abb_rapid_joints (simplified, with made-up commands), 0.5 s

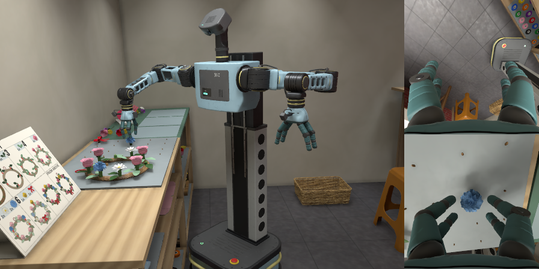R joints 71 101 -88 119 -95 75 -17, 332 -447 74, 0 -1 -100, -81 -58 0, 54, tips 19 -35 131, 19 35 131, -19 36 131, -19 -35 131. L joints 96 134 -91 130 -91 96 -93, 202 500 159, 0 0 -100, 0 -100 0, 112, tips 19 66 131, 19 -66 131, -19 -66 131, -19 66 131. Torso joints 680. Base. Camera 1250 1149 513, -65 -72 -25, -73 68 -5
T_ROB_R: MoveAbsJ [71.3,101.4,-87.5,118.9,-94.8,74.5,-17.3], v10, fine, tool0;
T_ROB_R: g_MoveTo 53.5;
T_ROB_R: Set_thumb [18.6,-34.9,131.3];
T_ROB_R: Set_index [18.6,34.9,131.2];
T_ROB_R: Set_middle [-18.6,35.8,131.4];
T_ROB_R: Set_ring [-18.6,-35.3,131.2];
T_ROB_L: MoveAbsJ [96.1,133.9,-90.6,130.4,-90.7,95.7,-93.5], v10, fine, tool0;
T_ROB_L: g_MoveTo 111.7;
T_ROB_L: Set_thumb [18.6,66.1,131.0];
T_ROB_L: Set_index [18.6,-66.1,131.0];
T_ROB_L: Set_middle [-18.6,-66.1,131.0];
T_ROB_L: Set_ring [-18.6,66.1,131.0];
Set_torso [680.1];
Set_base [0.0,0.0,0.0];

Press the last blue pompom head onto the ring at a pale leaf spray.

T_ROB_R: MoveAbsJ [68.4,99.5,-90.2,117.7,-97.6,69.4,-16.1], v60, fine, tool0;
T_ROB_R: g_MoveTo 47.2;
T_ROB_R: Set_thumb [18.6,-28.9,131.3];
T_ROB_R: Set_index [18.6,28.9,131.2];
T_ROB_R: Set_middle [-18.6,29.8,131.4];
T_ROB_R: Set_ring [-18.6,-29.3,131.2];
